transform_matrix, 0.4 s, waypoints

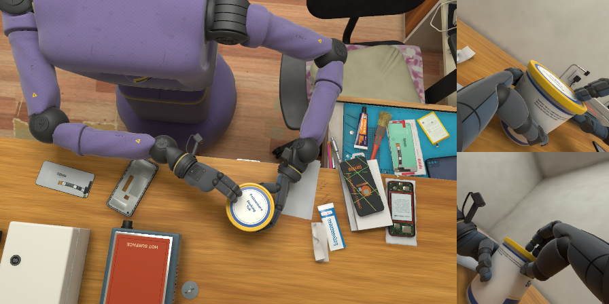R 561 304 204, 45 73 -50, 27 42 86, 21, tips 17 16 106, 26 53 106, 7 53 106. L 580 355 146, 37 -91 -19, -93 -37 0, 83, tips 8 10 103, 26 -100 102, 7 -100 102. Camera 686 295 1111, -24 -1 -97, -10 100 1
right matrix: -0.848 0.271 0.455 0.561 0.529 0.425 0.734 0.304 0.006 0.864 -0.504 0.204; gripper: 0.021; thumb: 0.017 0.016 0.106; index: 0.026 0.053 0.106; middle: 0.007 0.053 0.106
left matrix: 0.070 -0.927 0.368 0.580 -0.179 -0.375 -0.910 0.355 0.981 -0.002 -0.192 0.146; gripper: 0.083; thumb: 0.008 0.010 0.103; index: 0.026 -0.100 0.102; middle: 0.007 -0.100 0.102

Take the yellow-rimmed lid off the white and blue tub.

right matrix: -0.848 0.268 0.458 0.562 0.531 0.419 0.737 0.305 0.005 0.868 -0.497 0.208; gripper: 0.007; thumb: 0.017 0.025 0.105; index: 0.026 0.052 0.105; middle: 0.007 0.054 0.106
left matrix: 0.076 -0.929 0.361 0.578 -0.183 -0.369 -0.911 0.354 0.980 0.003 -0.198 0.135; gripper: 0.079; thumb: 0.004 -0.033 0.102; index: 0.026 -0.076 0.107; middle: 0.007 -0.076 0.107
